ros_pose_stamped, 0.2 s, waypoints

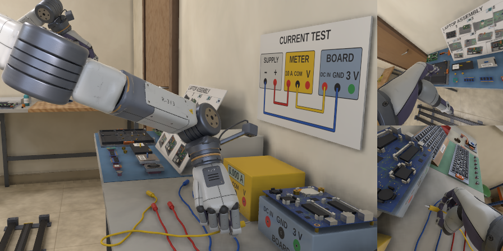R 393 -660 821, 24 2 -97, -59 -79 -16, 0, tips 17 38 106, 20 53 108, 6 45 62, -10 43 56, -22 42 51. L 544 136 1127, 0 0 -100, -100 0 0, 96, tips 15 12 123, 21 -106 124, 4 -106 125, -13 -107 122, -28 -104 102. Base. Camera -143 -1071 1138, 71 69 -16, 70 -71 1
right_pose: {position: {x: 0.3929, y: -0.6599, z: 0.8214}, orientation: {x: -0.941, y: 0.317, z: -0.109, w: 0.049}}
right_gripper: {position: 0.0000}
right_thumb: {thumb_x: 0.0169, thumb_y: 0.0376, thumb_z: 0.1059}
right_index: {index_x: 0.0205, index_y: 0.0525, index_z: 0.1078}
right_middle: {middle_x: 0.0065, middle_y: 0.0450, middle_z: 0.0624}
right_ring: {ring_x: -0.0097, ring_y: 0.0433, ring_z: 0.0557}
right_little: {little_x: -0.0219, little_y: 0.0416, little_z: 0.0510}
left_pose: {position: {x: 0.5442, y: 0.1358, z: 1.1274}, orientation: {x: 0.707, y: -0.707, z: 0.000, w: 0.000}}
left_gripper: {position: 0.0960}
left_thumb: {thumb_x: 0.0151, thumb_y: 0.0120, thumb_z: 0.1231}
left_index: {index_x: 0.0211, index_y: -0.1057, index_z: 0.1242}
left_middle: {middle_x: 0.0040, middle_y: -0.1062, middle_z: 0.1253}
left_ring: {ring_x: -0.0125, ring_y: -0.1069, ring_z: 0.1215}
left_little: {little_x: -0.0281, little_y: -0.1044, little_z: 0.1022}
base: {forward: 0.0000, left: 0.0000, turn_left: 0.000}

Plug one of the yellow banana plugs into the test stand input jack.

right_pose: {position: {x: 0.4016, y: -0.6648, z: 0.8240}, orientation: {x: -0.935, y: 0.342, z: -0.078, w: 0.055}}
right_gripper: {position: 0.0002}
right_thumb: {thumb_x: 0.0187, thumb_y: 0.0484, thumb_z: 0.1003}
right_index: {index_x: 0.0209, index_y: 0.0417, index_z: 0.1008}
right_middle: {middle_x: 0.0065, middle_y: 0.0450, middle_z: 0.0623}
right_ring: {ring_x: -0.0098, ring_y: 0.0435, ring_z: 0.0555}
right_little: {little_x: -0.0214, little_y: 0.0409, little_z: 0.0509}
left_pose: {position: {x: 0.5441, y: 0.1359, z: 1.1274}, orientation: {x: 0.707, y: -0.707, z: 0.000, w: 0.000}}
base: {forward: -0.0001, left: -0.0001, turn_left: 0.000}
